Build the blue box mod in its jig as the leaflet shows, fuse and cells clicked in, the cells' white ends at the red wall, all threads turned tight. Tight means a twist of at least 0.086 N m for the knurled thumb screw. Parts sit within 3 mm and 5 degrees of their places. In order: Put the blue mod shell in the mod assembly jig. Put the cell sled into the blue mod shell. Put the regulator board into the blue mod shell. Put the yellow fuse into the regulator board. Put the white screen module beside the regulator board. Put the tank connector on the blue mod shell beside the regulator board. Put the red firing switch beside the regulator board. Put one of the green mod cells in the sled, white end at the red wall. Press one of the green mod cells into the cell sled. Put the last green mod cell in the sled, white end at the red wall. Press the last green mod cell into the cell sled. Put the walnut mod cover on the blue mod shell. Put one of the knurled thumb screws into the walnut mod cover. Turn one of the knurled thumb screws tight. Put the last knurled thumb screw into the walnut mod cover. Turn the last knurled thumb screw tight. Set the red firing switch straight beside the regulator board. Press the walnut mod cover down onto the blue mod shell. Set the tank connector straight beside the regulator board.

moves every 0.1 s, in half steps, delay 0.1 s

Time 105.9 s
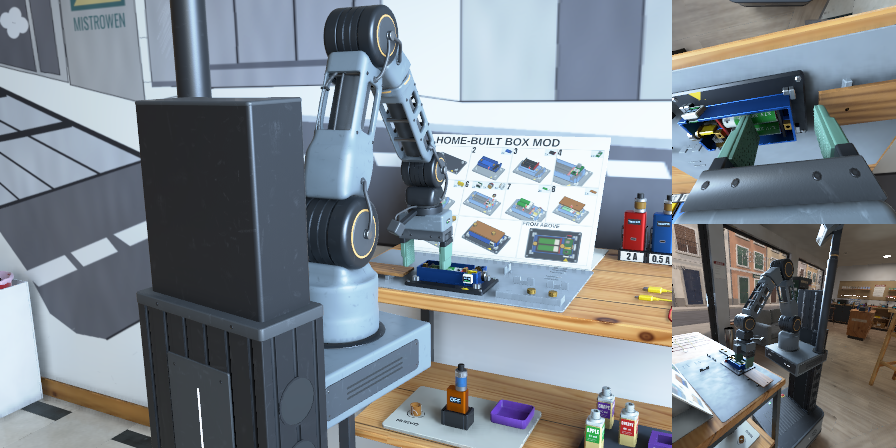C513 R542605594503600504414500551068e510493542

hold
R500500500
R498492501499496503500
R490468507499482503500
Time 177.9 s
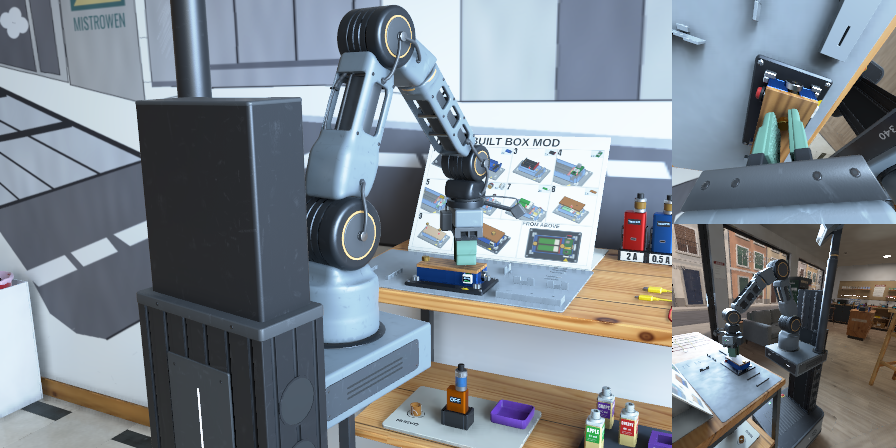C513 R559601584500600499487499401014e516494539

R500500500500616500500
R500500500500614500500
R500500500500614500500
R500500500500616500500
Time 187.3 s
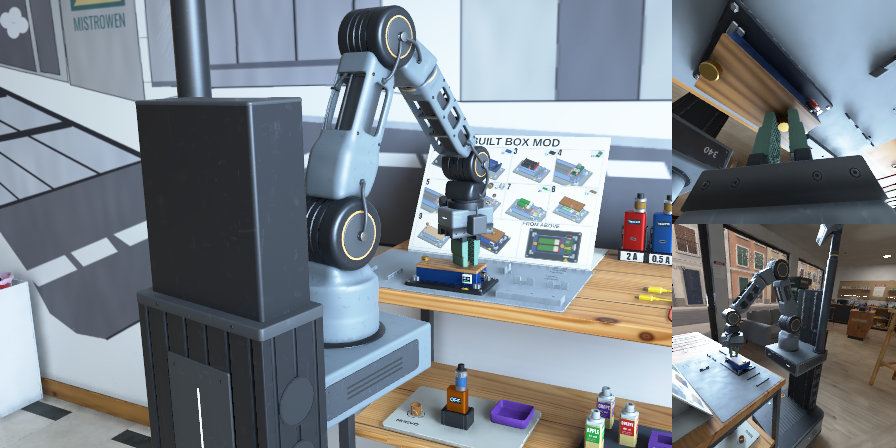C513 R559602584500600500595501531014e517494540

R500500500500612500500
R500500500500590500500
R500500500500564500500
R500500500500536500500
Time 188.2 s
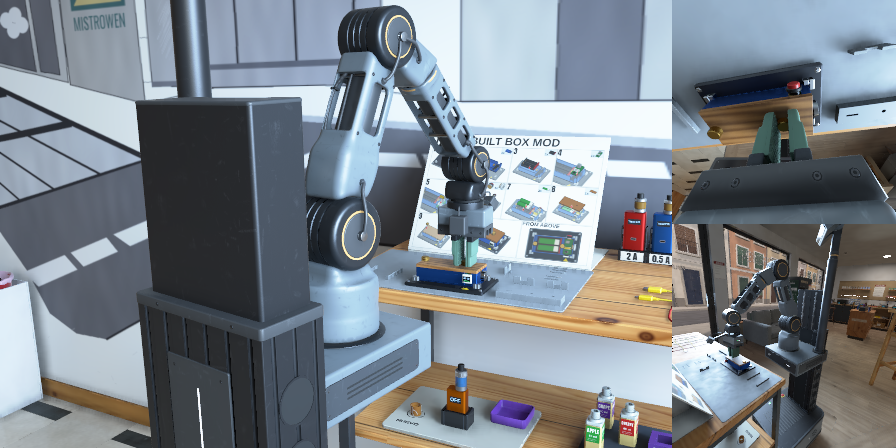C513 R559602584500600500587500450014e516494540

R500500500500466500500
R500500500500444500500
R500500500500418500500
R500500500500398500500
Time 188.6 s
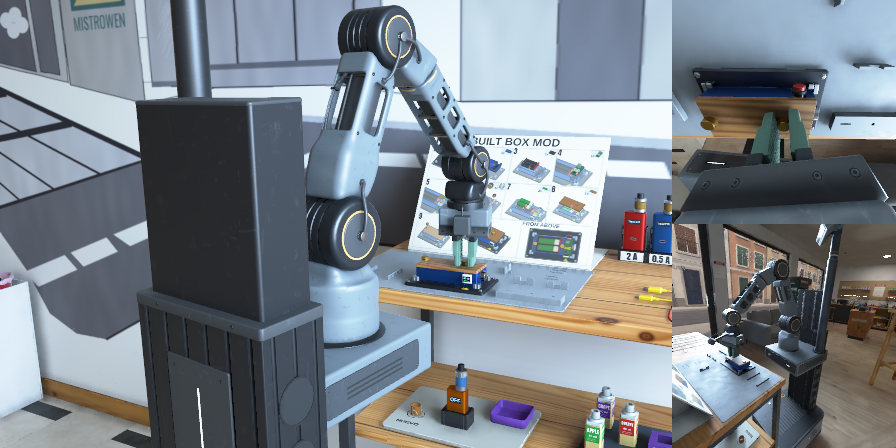C513 R559602584500600500596500473020e516494540

R500500500500390500500
R500500500500386500500
R500500500500386500500
R500500500500386500500
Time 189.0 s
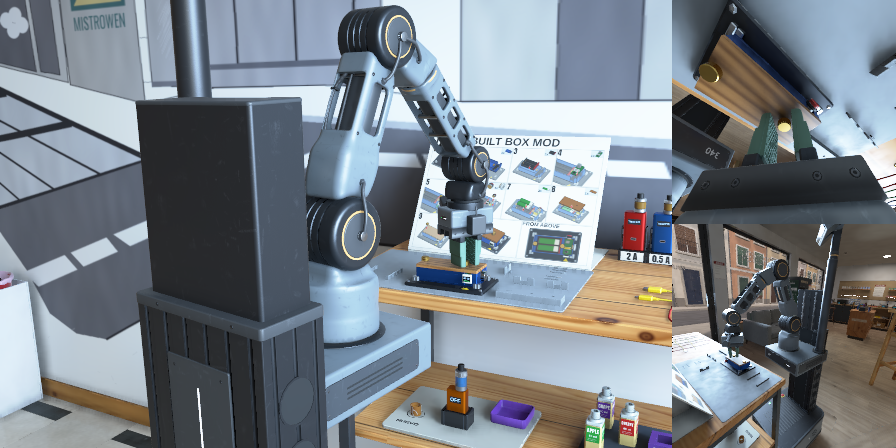C513 R559602584500600500587500549021e516494540

R500498500500386500500
R500498500500388500500
R500500500500386500500
R500500500500386500500
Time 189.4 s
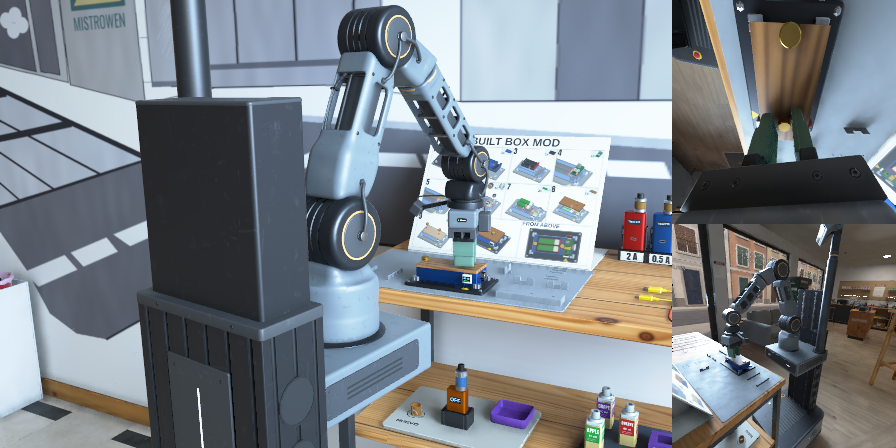C513 R559601584500600500521500598021e516494539

R500500500500386500500
R500500500500386500500
R500500500500388500500
R500500500500386500500
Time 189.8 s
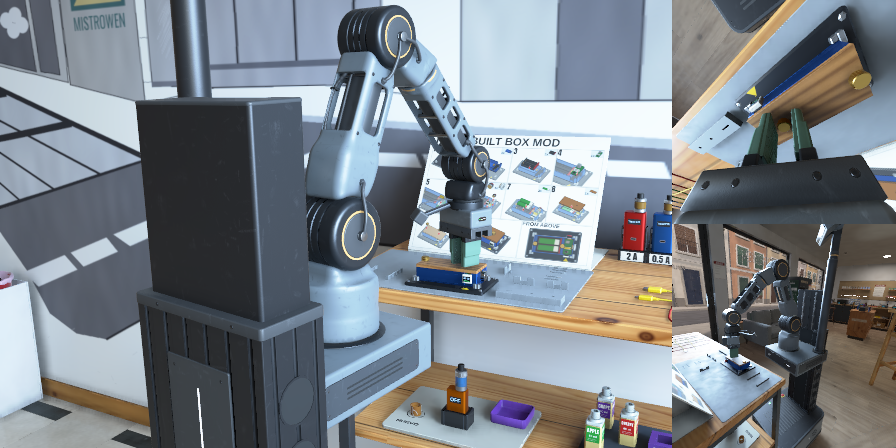C513 R559602584500600500440500580021e516494540

R500500500500384500500
R500500500500386500500
R500500500500386500500
R500500500500386500500
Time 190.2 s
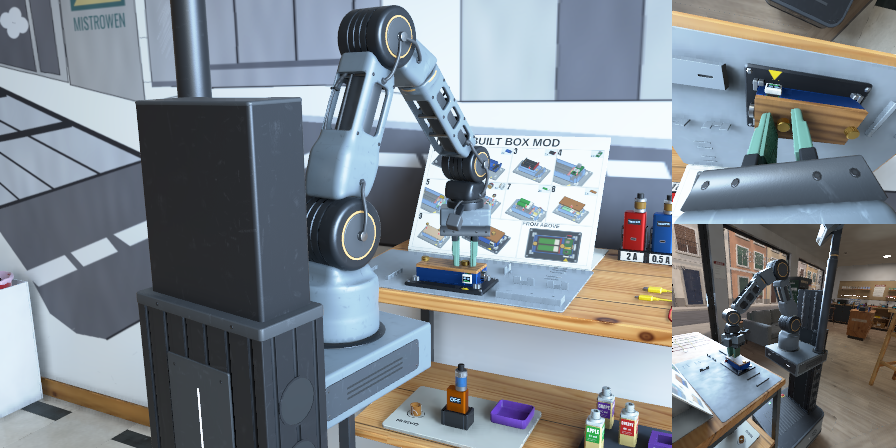C513 R559602584499600500400499509021e516494540

R502500499500386500500
R500500500502386499500
R500500500502386499500
R500500500500390500500
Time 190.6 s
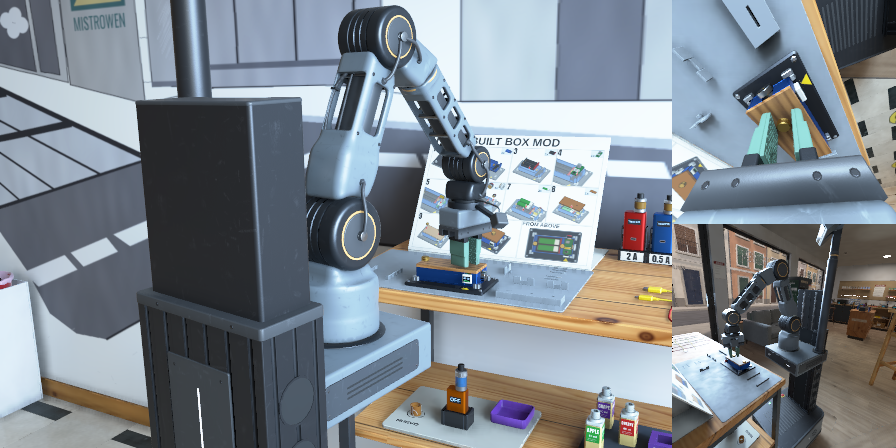C513 R559602584499600500427499431021e516494540

R500500500499410498500
R500500500500434500479
hold
R500500500500500500500
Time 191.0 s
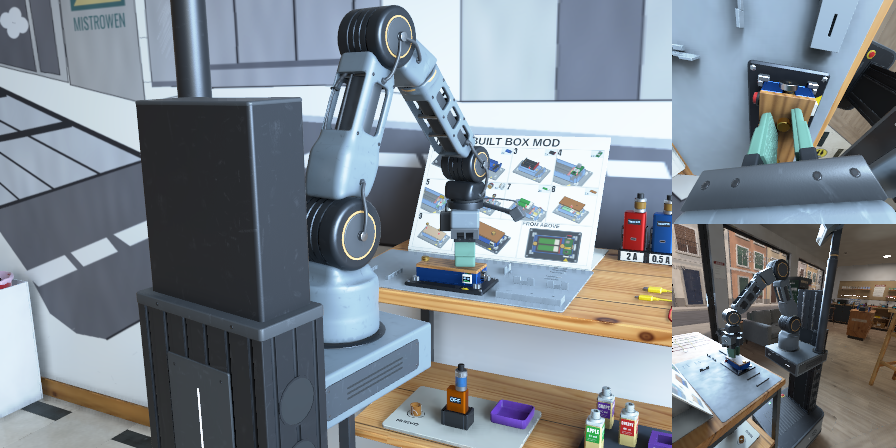C513 R559602584500600500486500401021e516494540

R500500500500530500500
R500500500500552500500
R502500499500576500500
R502500499500596500500
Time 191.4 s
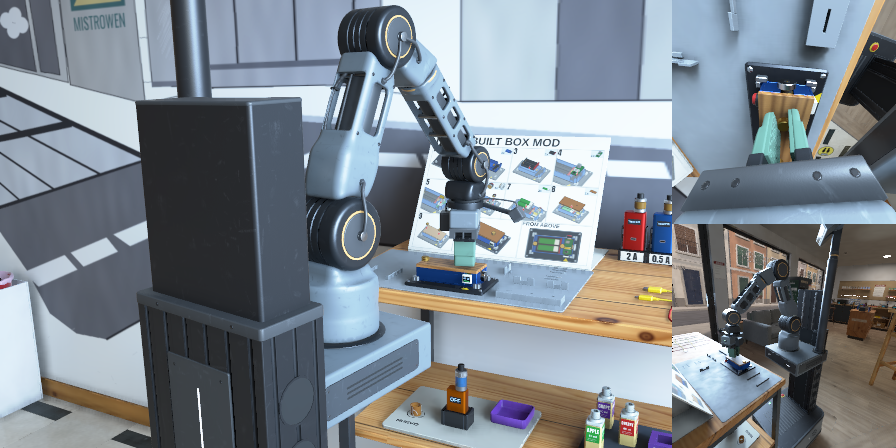C513 R559602584499600500469500405014e516494540

R500500500500604500500
R500500500500606500500
R500500500500606500500
R500500500500606500500
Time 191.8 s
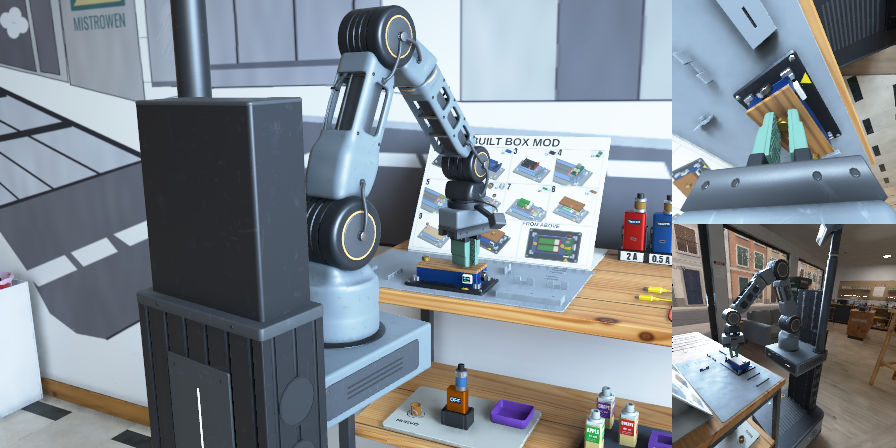C513 R559602584500600500413500451013e516494540

R500500500500606500500
R500500500500606500500
R499500498500606500500
R499500498500606500500
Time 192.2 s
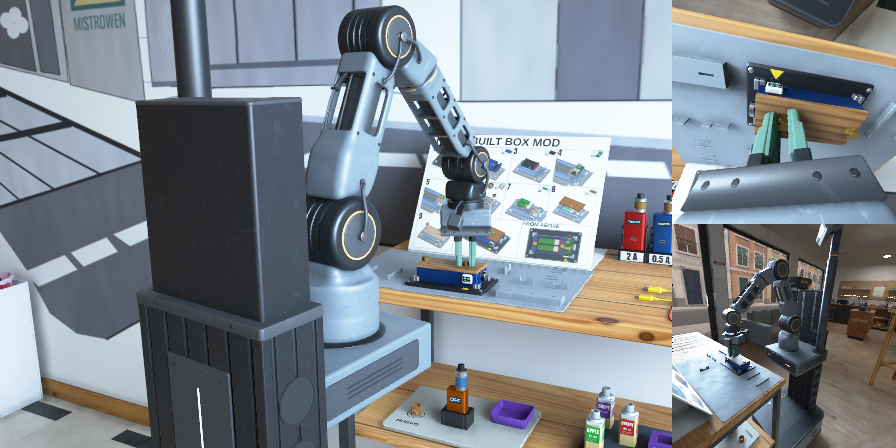C513 R559602584500600500404500527013e516494540

R499500498500606500500
R498500501500602500500
R498500501501578502500
R500500500501550502500
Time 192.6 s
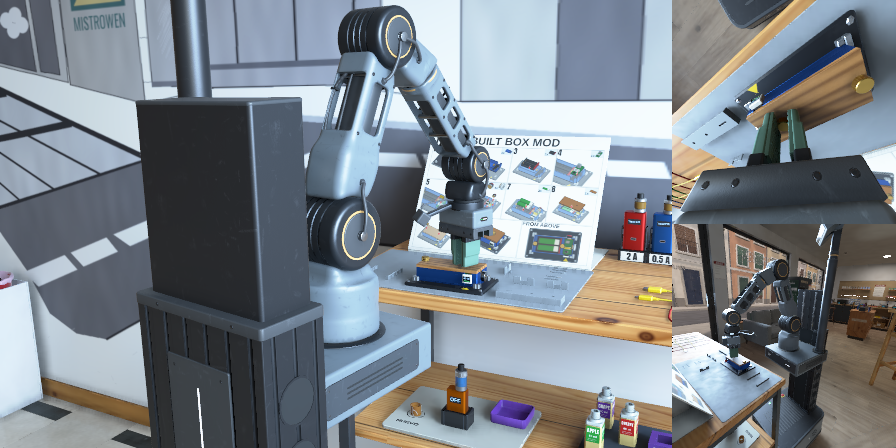C513 R559602584500600500451500587013e516494540

R500500500500538500500
R500500500500536500500
R500500500500534500500
R500500500500536500500
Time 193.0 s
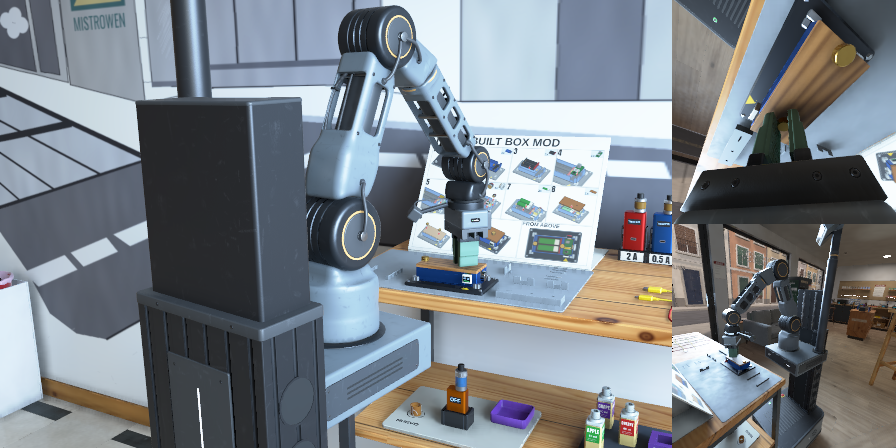C513 R559602584500600500482500598013e516494540

R500500500500542500500
R500500500500546500500
R500500500500530500500
hold
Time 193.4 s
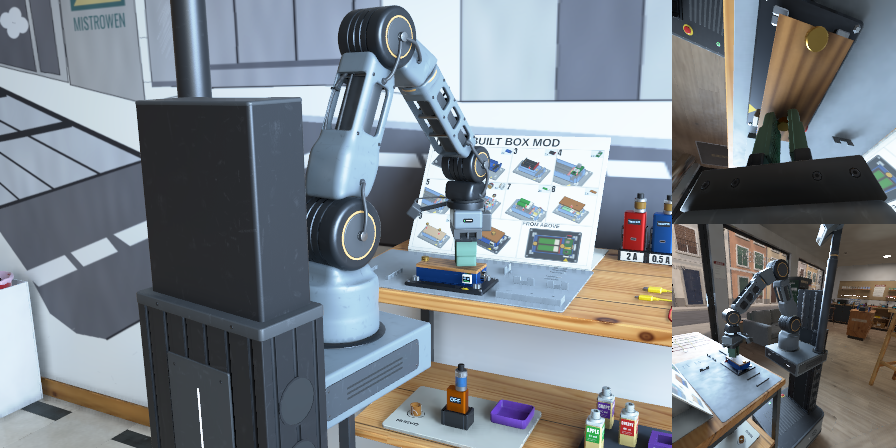C513 R559602584500600499513501599013e517494540

hold
R500500500500518500500
R498500501500536500500
R500500500500548500500
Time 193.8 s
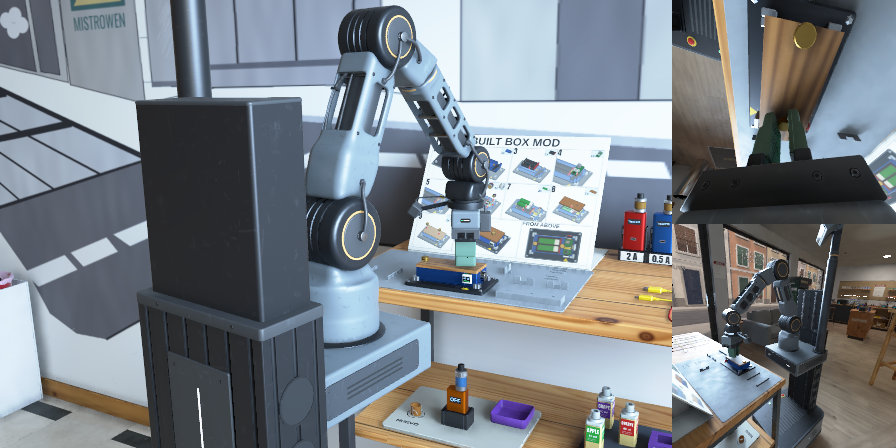C513 R559602584500600499522501598013e516494540

R500500500500552500500
R500500500500556500500
R500500500500556500500
R500500500500556500500
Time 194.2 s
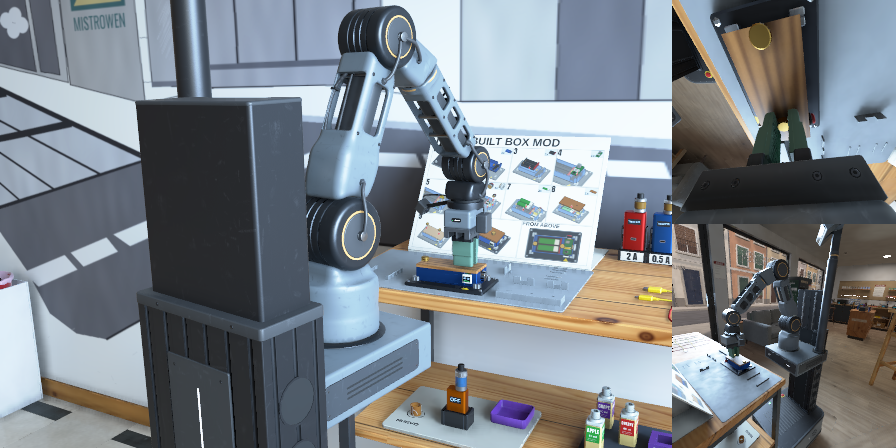C513 R559602584500600499556501583013e517494540

R500500500500556500500
R500500500500556500500
R500500500500490500500
hold
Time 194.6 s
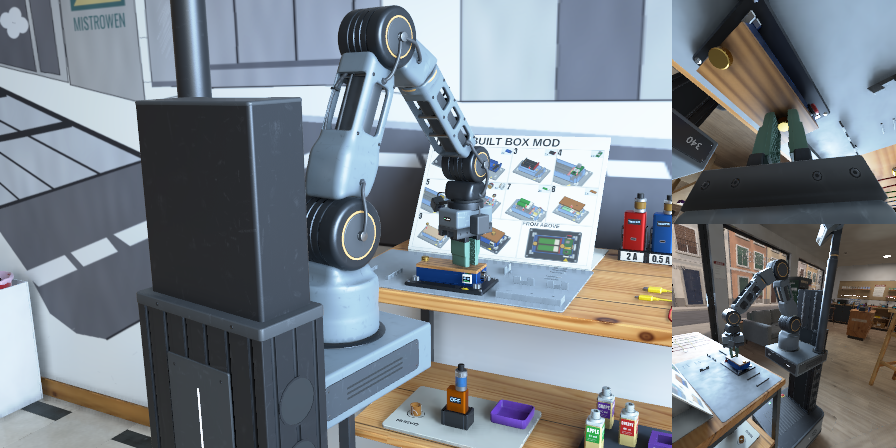C513 R559602584500600499585501553013e517494540

hold
hold
hold
R500500500500514500500
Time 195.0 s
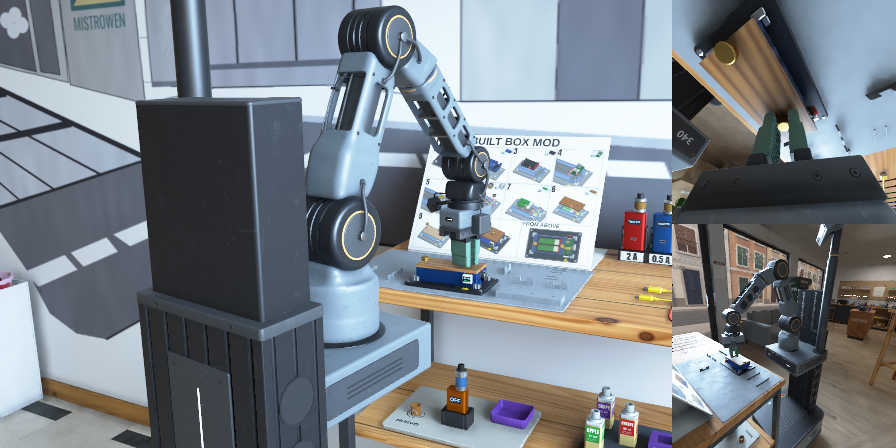C513 R559602584500600499577501564014e517494540

R500500500500526500500
R500500500500532500500
R500500500500532500500
R500500500500520500500
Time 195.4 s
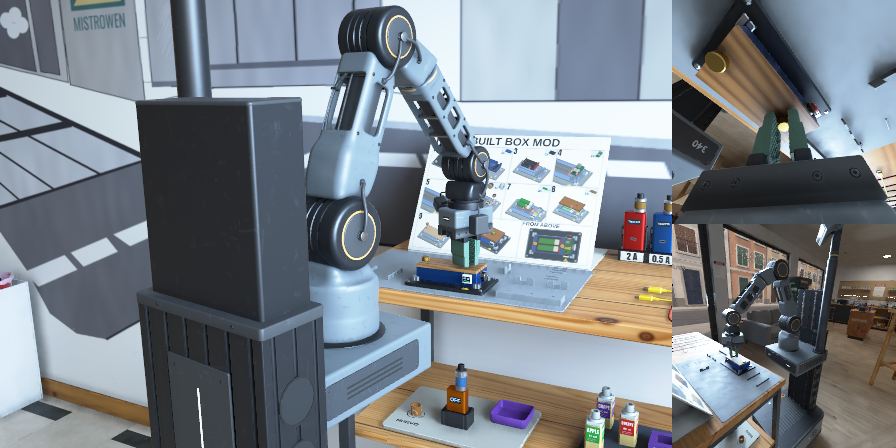C513 R559602584500600499587501549014e517494540

hold
R500500500500502500500
hold
R500500500500502500511
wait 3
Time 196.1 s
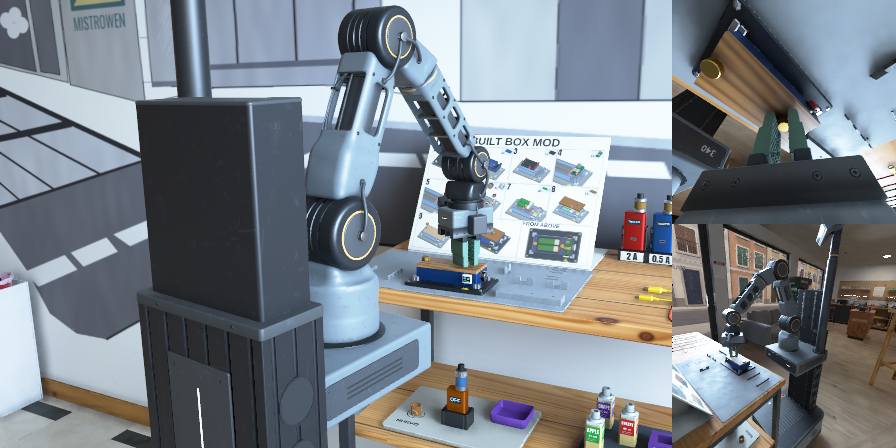C513 R559602584500600499590501544013e517494540

hold
hold
hold
hold
R500494500
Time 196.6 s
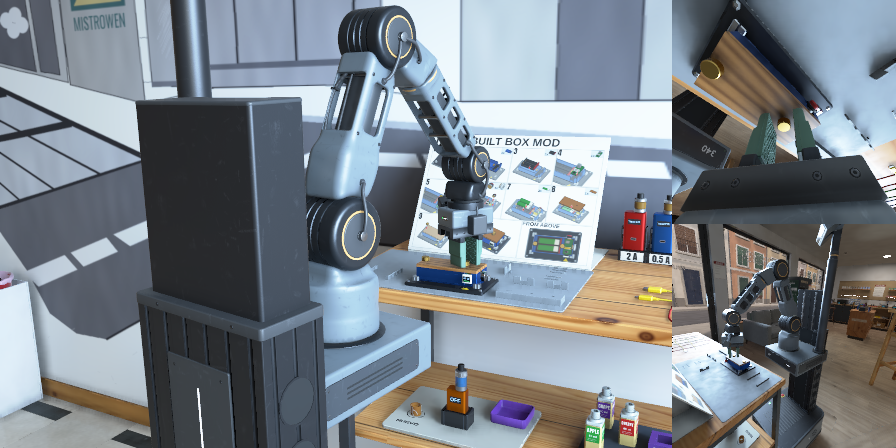C513 R559602584500600499590501544024e517494540

R500488500
R501478502500504500500
R506474505500514500500
R512480511497534499500
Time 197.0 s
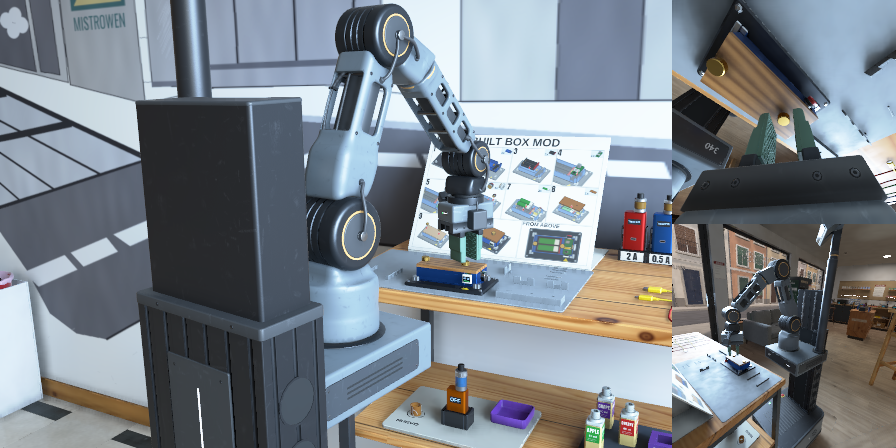C513 R559598584500600499591501541024e515493539

R521490517494556499500
R526498523493572500500
R531500527493582500500
R530502526493582500500
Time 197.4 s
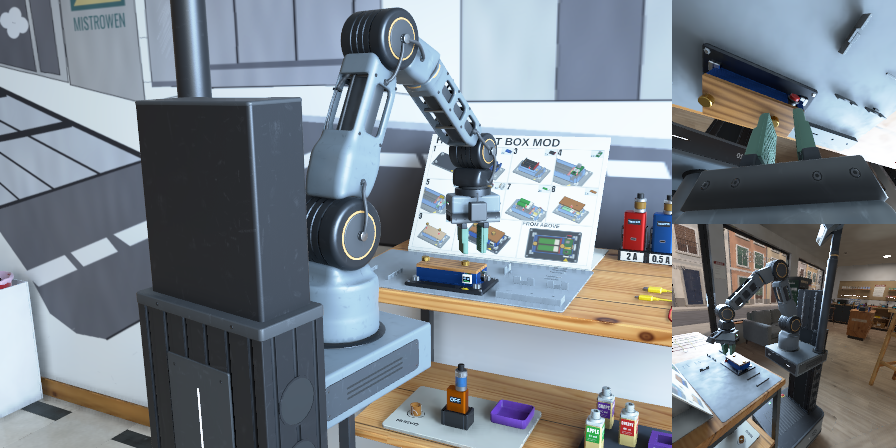C513 R564596588499600495600501498024e518494541

R526502523494576502500
R517508517496556501500
R510514510497534499500
R505516504
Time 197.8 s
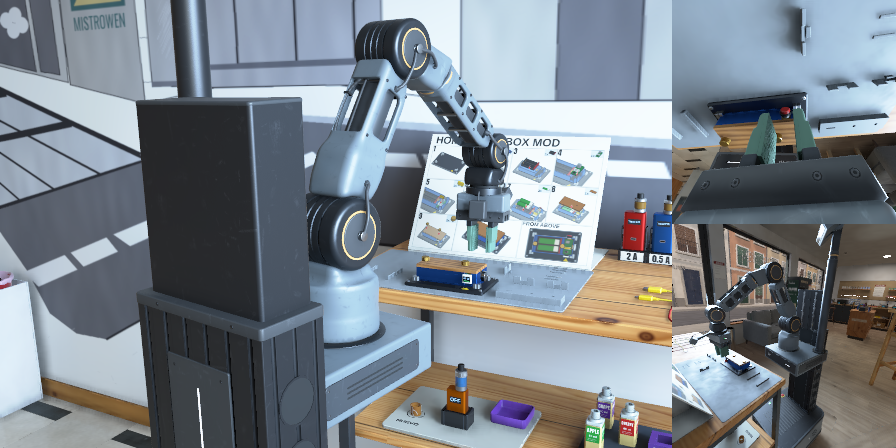C513 R569598593495600492588500452024e523498547

R503516501500504500500
R500514500
R500510500
hold
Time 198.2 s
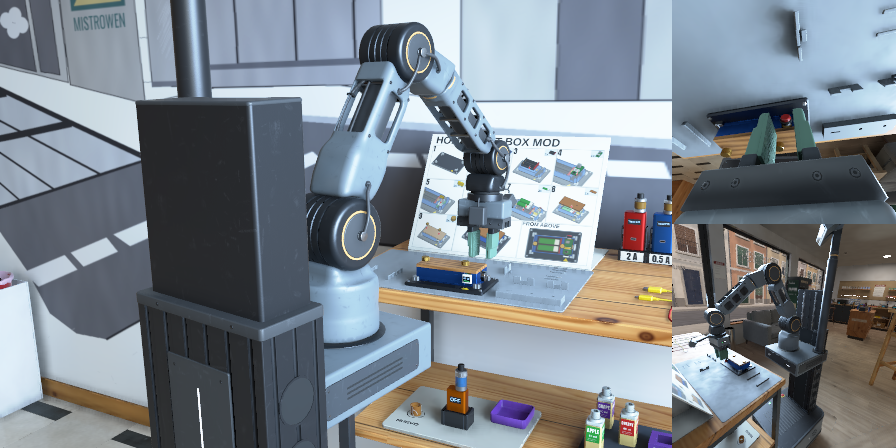C513 R569601593495600492586500448024e525500548

R500502500
hold
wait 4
R500506500
R499514498
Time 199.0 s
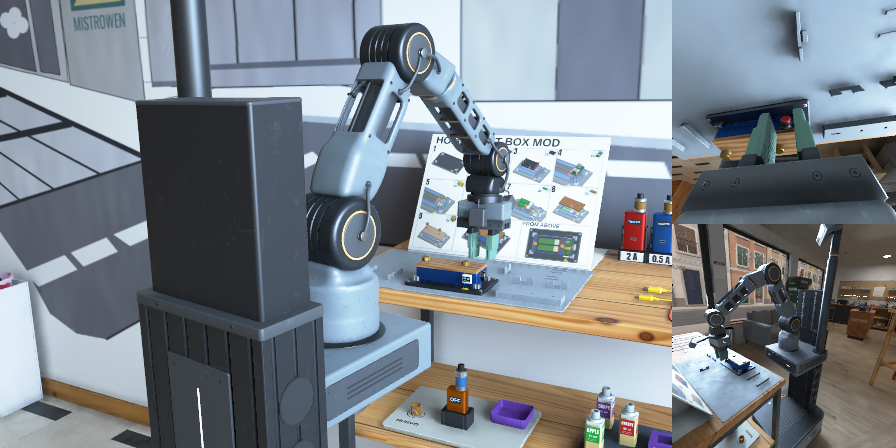C513 R569601593495600492586500449024e525500549

R499524498
R499530498
R499526498
R499514498
